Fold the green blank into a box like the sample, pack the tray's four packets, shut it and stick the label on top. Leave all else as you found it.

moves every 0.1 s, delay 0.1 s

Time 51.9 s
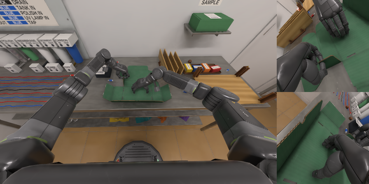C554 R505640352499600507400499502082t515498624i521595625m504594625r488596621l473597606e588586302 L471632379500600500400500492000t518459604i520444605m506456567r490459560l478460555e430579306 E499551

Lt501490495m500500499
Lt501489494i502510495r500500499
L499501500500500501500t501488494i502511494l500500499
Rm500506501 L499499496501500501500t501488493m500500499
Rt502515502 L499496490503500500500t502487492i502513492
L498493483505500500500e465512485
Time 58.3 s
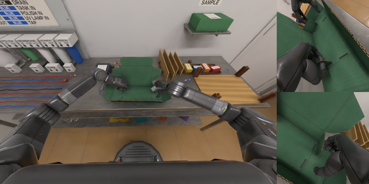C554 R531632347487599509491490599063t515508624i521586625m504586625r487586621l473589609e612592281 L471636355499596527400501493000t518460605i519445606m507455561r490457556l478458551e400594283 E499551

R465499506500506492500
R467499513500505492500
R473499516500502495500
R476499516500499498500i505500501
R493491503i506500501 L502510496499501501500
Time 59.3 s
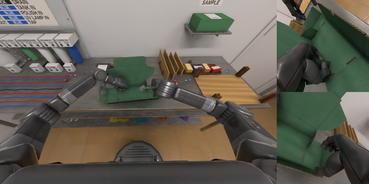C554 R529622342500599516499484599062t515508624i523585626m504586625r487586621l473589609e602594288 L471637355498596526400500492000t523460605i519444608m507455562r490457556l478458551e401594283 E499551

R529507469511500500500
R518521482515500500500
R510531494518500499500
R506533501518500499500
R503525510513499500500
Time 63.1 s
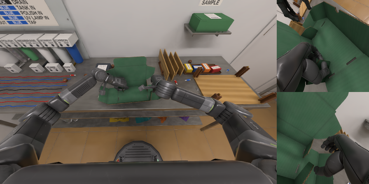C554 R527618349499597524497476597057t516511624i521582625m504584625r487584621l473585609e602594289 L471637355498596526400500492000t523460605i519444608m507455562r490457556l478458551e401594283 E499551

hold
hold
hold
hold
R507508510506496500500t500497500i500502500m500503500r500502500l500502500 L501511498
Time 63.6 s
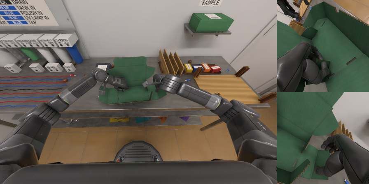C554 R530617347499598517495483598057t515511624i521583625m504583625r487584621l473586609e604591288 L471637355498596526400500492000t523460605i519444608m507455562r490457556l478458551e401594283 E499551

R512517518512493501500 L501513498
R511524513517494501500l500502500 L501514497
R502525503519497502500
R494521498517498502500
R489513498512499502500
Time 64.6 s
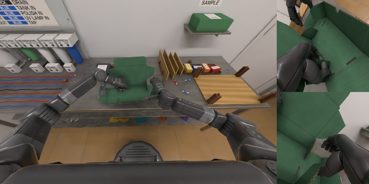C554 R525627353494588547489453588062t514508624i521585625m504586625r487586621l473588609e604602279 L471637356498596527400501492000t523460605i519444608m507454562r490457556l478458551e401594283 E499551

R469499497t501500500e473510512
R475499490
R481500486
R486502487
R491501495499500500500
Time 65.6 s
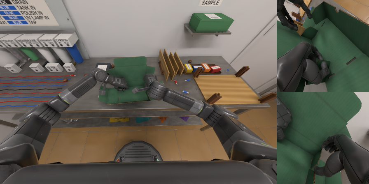C554 R516619353496595531487468594058t515511624i521583625m504585625r487585621l473586609e594600290 L471637356499596527400501492000t523460605i519444608m507454561r490457556l478458551e401594283 E499551

R513494499492498499500t500497500i500501500
R505498499496499500500
hold
hold
hold
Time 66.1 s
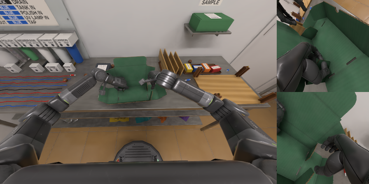C554 R522616352497598517484483597057t515511624i521583625m504584625r487584621l473585609e599594291 L471637355499596527400501492000t523460605i519444608m507454561r490457556l478458551e401594283 E499551

hold
R523503504499501508500t500497500i500503500m500502500r500502500l499503500 L501517497
R546505506498502516500l500502500 L501519497
R562506507497502520500t500497500r500502500l500502500 L501520497
R561506507497502521500e551481452
R556511508497503520500
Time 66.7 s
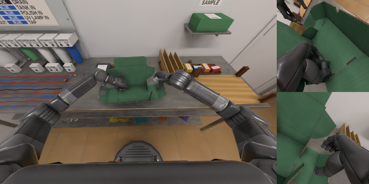C554 R535618354481597515488483598062t515508624i521585625m504585625r487586621l473588609e612592280 L471637356499596527400501492000t524460604i519444607m507454561r490457556l478458551e401594284 E499551

R549518508498504518500
R536530507499505515500
R520538506499506512500l500501500
R493541503499504507500
R472538500500502503500
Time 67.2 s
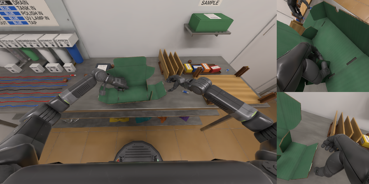C554 R555628357455588514500484599063t515508624i521586625m504586625r487586621l473589609e625588264 L471638356499596528400501492000t524460604i519444607m507454561r490457556l478458551e401594284 E499551

R466525498
R473512499
R479503500
R481501499
R487495499501501500500
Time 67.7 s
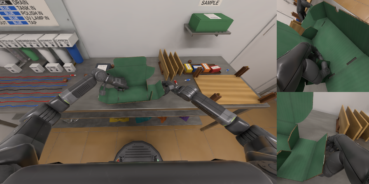C554 R543639356453587515502484599063t515508624i521586625m504586625r487586621l473589609e617600265 L471638356499596527400501492000t524460604i519444607m507454561r490457556l478458551e401594284 E499551

R492488499503502500500
R491480499506502498500
R488477499507501496500t505499501
R484476498506499494500
R479478498505497492500t508498501e492500514
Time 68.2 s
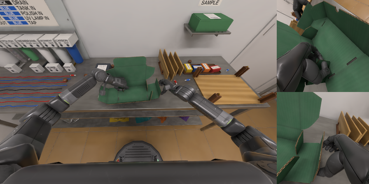C554 R539632355456587522504478597062t510508624i521586625m504586625r487586621l473589609e614602265 L471638356499596528400501492000t524460604i519444607m507454561r490457556l478458551e400594283 E499551

R473480498504494489500t510498500
R468484498502492487500t511498500
R464489499500489487500t512498500
R463494499497487486500t513497501
R468500500495485487500t512497501
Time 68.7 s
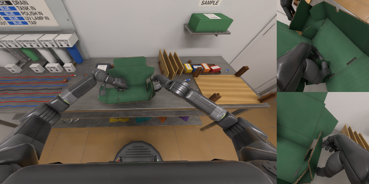C554 R528622354470593523488472595062t511509624i521586625m504586625r487586621l473589609e608601276 L471638356499596528400501492000t524460604i519445607m507454561r490457556l478458551e400594284 E499551

R475501501493484488500t509497501
R483499502491485488500
R486498501490485489500t503499500
R488499500489485489500t502500500i501500501
R490500500488485489500t500501500i502500501
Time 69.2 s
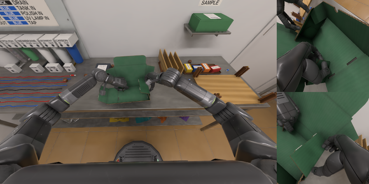C554 R518621353487599507460489591065t521505625i520586625m504586625r487586621l473589609e600595290 L471638356499596527400501492000t524460604i519444607m507454561r490457556l478458551e401594284 E499551

R494501501491484490500t496501500
R497503500494482492500t494502500
R501505500497480495500
R503507499499478497500i503499500r500499500l500499500
R504508499502479500500t499502500i502498500m500499500
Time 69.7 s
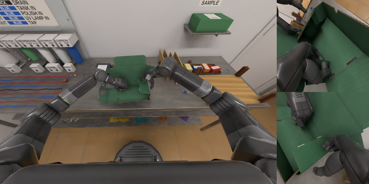C554 R517619354501600496436504577064t516507625i519587625m504586625r487586621l473589609e596588297 L471638356499596527400501492000t524460604i519444607m507454561r490457556l478458551e401594284 E499551

R504510498504480504500t500509500i502494501m500497500r500498500l499499500
R504511499505482507500t500518498i502489500m500494499l499501499
R504512499505483509500t501520497i502487499m500493499r500498500l499501499
R504512498505483510500t499495500i502497500m500500501l499501499
R504512499505483510500t499489501i502498501m500501501r500497500l499501498
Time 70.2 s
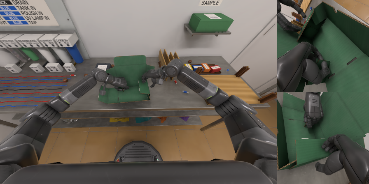C554 R518620354491599506416490554042t516524623i520582625m504580624r487584621l474583611e602589292 L471638356499596527400501492000t524460604i519444607m507454561r490457556l478458551e401594284 E499551

R503511499504482510500l499502499
R502510500502481509500t500498500i502496501m500498500r500497500l500499499
R501510500501481509500i503495500l499500499
R500509500501480508500t500503500i502496500m500497500r500498500l500501499
R499508499501480508500i501495500r500497500l500498499
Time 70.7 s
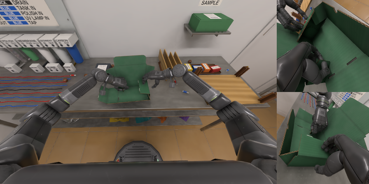C554 R519622354470595508408469526052t515514624i520582626m504579625r487580621l473582610e603593288 L471638356499596527400501492000t524460604i519444607m507454561r490457556l478458551e401594284 E499551

R499508500500480508500t500506500i500497500r500496500l500496500
R499508500500480508500t501518497i500491499m501495499
R499507501501481508500t502522495i500488498m501493499r500496500l500495500
R499507502501486509500t503529491i500482497m501490499r500496500
R498507503499491509500t502521493i500483497m501490499r500496500l500496500
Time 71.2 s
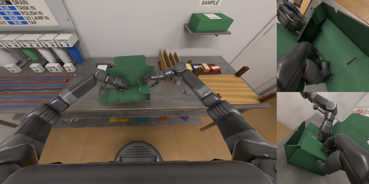C554 R518623354454589498411454496029t516531622i521576625m504574624r487576622l473578609e595597292 L471638356499596527400501492000t524460604i519444607m507454561r490457556l478458551e401594284 E499551

R498506503499496507500t500510497i500489498r500493500l500494500
R496506503499498504500t499503500i500495500m500496500r500494500l500494500
Rt499497502i500500501m500500501 L500519496
Rt498493502i500503501m500501501
hold
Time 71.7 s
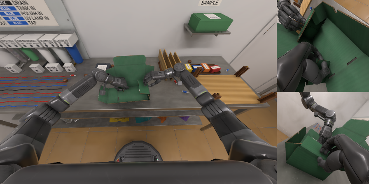C554 R517623355445583493418444490015t517536621i521566624m504567624r487567621l473569609e590598294 L471638356499596527400501492000t524460604i519445607m507454561r490457556l478458551e400594284 E499551

Rt498494501i500504501
Rt499499501i500500501m499500502r500497500l500496500
Rt499499501i500500501m499501502 L500518497t498490495i502510495m500500501
Rt499499501 L500517497t501500500i500501500
Rt500499500 L500515497t500501500i500499500
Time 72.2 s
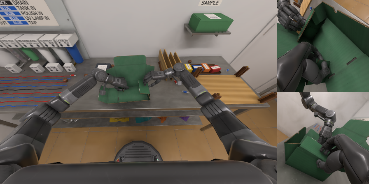C554 R517623355444583493418444489023t516529624i521569625m504565623r487565621l473566609e590598294 L471638356499596527400501492000t524460604i519445607m507454561r490457556l478458551e401594284 E499551

Rr500499500 L499512498t499502500i499497500m500500502
Rt500496500i500502499m500505502r500505500l500506500 L497508499t499502500i499496500m500500502
Rr500508500l500509500 L497506500t499502500i499496500m500500503
Rt500496501i500501500l500507500 L497495498t497509501i499491500m500501505r500500503l500500502
Rt500497500i500501500m499506503 L496477493t493517501i498487501m500502511r500502506l501502505
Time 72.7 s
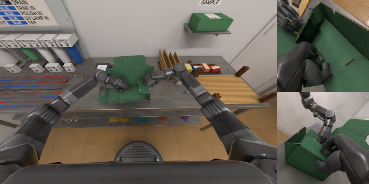C554 R517623355444583493418444489028t515525624i521570625m505567623r487568621l473571609e590598293 L471639355498597526400500493001t524464605i518441607m506455558r490457556l478458551e401594283 E499551

Rt500498500 L497469492500499500500t495521502i498484500m500501513r500501503l500501503e487486500
Rm499503502 L498479494t494518508i498483508m500500509r500502505l501502505
Lt497514514i498483516r500501504
Lt498510514i499489514m500500502r500501504
R500499499500500500500m500500501 L500499499t499506508l500500502
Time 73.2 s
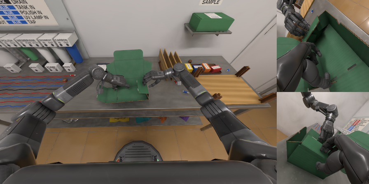C554 R517624354444583493418444490035t515522624i521571625m504573625r487572621l473574609e590598293 L470630352497597526400499492039t516490615i515416618m506456573r490459563l479461558e397590283 E499551

Rm500499501 Li500499501r500500502
Rm500499501
Rm500499501
Rm500499501
hold
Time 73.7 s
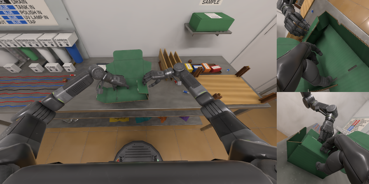C554 R517623354444583493418444490034t515522624i521571625m504572626r487572621l473574609e590598292 L470630351497597526400500492047t515496623i515410624m506456574r490459566l479461560e397590282 E499551

R500502498500500499500 L499493497500497499500
R499503496500500498500m500499500 L498485493500492498500
R499504496 L498482491500487497500
Rm501497499 L498486491499484497500
R500503498 L498490493498482497500
L498491494498481497500
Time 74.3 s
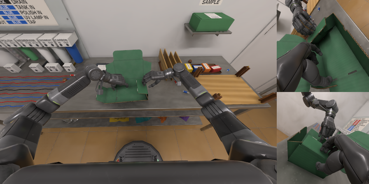C554 R516624354445583493418444490035t515522624i521571625m503574626r487572621l473574609e591598292 L470625349497597525403503477047t515496623i515410624m506456574r490459566l479461560e394589280 E499551

Rm501495499 L498492494498481497500
L498491493498481496500
Rm501495499 L498491493499481496500
Rm501495499 L498491493499481497500
Rm501494499 L498491493498481497500
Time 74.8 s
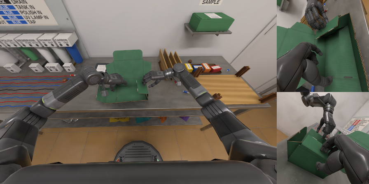C554 R516624354445583493418444490035t515522624i521571625m504573625r487572621l473574609e591598292 L469621346496598520416507446047t515496623i515410624m506456574r490459566l479461560e391590276 E499551

L499492494498481497500
L499491494498481497500
L498491493498481497500
L498491493498481497500
L498491493499481497500
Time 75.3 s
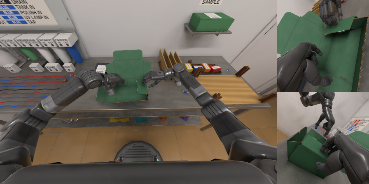C554 R516624354445583493418444490034t515522624i521571625m504572625r487572621l473574609e591598292 L468617343495599516438509422047t515496623i515410624m506456574r490459566l479461560e392593275 E499551

Rm500494499 L498491494499481497500
L498491493498482497500
Rm500493500 L498492493498482497500
L498491493498481497500
L498491494498481497500
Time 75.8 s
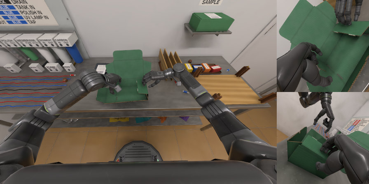C554 R516623354445583493418444490034t515522624i521571625m504572625r487572621l473574609e591598292 L466613340496599511467510406047t515496623i515410624m506456574r490459566l479461560e395596276 E499551

L498491494498481497500
L498492494499481497500
L498491493499482497500e511502509
Rm500494498 L499493495499487498500e508500507
Le504499504
